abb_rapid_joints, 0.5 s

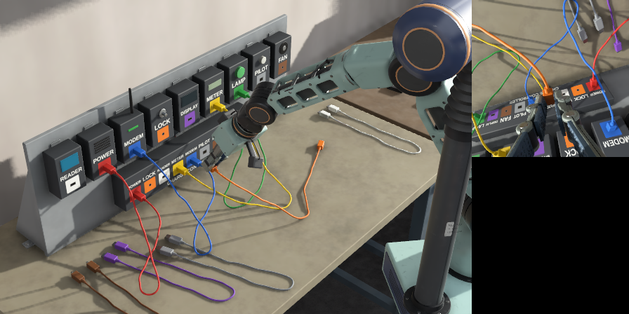R joints -93 24 -36 108 -2 20 28, 363 505 191, 46 35 -82, -60 80 0, 15. Torso joints 369. Base. Camera -1042 616 1209, 81 -9 -58, -12 -99 0
MoveAbsJ [-92.6,24.3,-35.9,107.6,-2.2,19.8,28.2], vmax, fine, tool0;
g_MoveTo 14.6;
Set_torso [369.1];
Set_base [0.0,0.0,0.0];

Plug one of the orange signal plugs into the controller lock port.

MoveAbsJ [-82.3,37.9,-25.5,92.5,2.6,19.4,23.4], vmax, fine, tool0;
g_MoveTo 0.0;
